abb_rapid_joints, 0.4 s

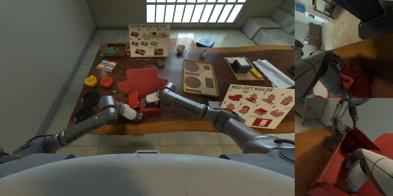R joints 31 28 -57 97 60 -55 -39, 522 -23 18, 7 1 -100, -3 100 1, 57, tips 13 15 134, 25 90 135, 6 88 135, -11 89 132. L joints 11 40 -50 130 41 -64 -77, 433 93 92, 60 -15 -78, 55 79 27, 71, tips 11 -4 134, 25 -91 135, 7 -91 135, -11 -92 131. Torso joints 821. Base. Head 0 57. Camera 121 1 757, 54 0 -84, 0 -100 0
T_ROB_R: MoveAbsJ [30.9,28.5,-56.6,96.6,60.0,-55.3,-38.7], vmax, fine, tool0;
T_ROB_R: g_MoveTo 57.3;
T_ROB_R: Set_thumb [12.8,15.1,133.5];
T_ROB_R: Set_index [25.5,89.6,134.9];
T_ROB_R: Set_middle [6.3,87.6,135.2];
T_ROB_R: Set_ring [-11.5,89.4,131.6];
T_ROB_L: MoveAbsJ [11.4,40.1,-50.4,129.6,41.4,-64.0,-77.2], vmax, fine, tool0;
T_ROB_L: g_MoveTo 70.9;
T_ROB_L: Set_thumb [10.9,-3.8,133.8];
T_ROB_L: Set_index [25.3,-91.0,135.3];
T_ROB_L: Set_middle [6.8,-90.8,135.5];
T_ROB_L: Set_ring [-11.0,-91.8,131.5];
Set_torso [821.5];
Set_base [0.0,0.0,0.0];
Set_head [0.0,57.2];

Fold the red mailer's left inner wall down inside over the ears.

T_ROB_R: MoveAbsJ [30.6,28.2,-57.0,95.5,59.5,-55.0,-39.1], vmax, fine, tool0;
T_ROB_R: g_MoveTo 56.8;
T_ROB_R: Set_thumb [12.9,14.8,134.0];
T_ROB_R: Set_index [25.1,87.9,135.3];
T_ROB_R: Set_middle [6.3,87.1,135.3];
T_ROB_R: Set_ring [-11.5,89.2,131.6];
T_ROB_L: MoveAbsJ [11.7,40.3,-50.3,129.2,42.4,-63.7,-77.7], vmax, fine, tool0;
T_ROB_L: g_MoveTo 71.4;
T_ROB_L: Set_thumb [11.0,-3.4,132.0];
T_ROB_L: Set_index [25.3,-90.4,135.3];
T_ROB_L: Set_middle [6.8,-90.4,135.5];
T_ROB_L: Set_ring [-10.9,-91.2,131.5];
Set_base [0.1,0.1,0.0];
Set_head [0.1,57.1];
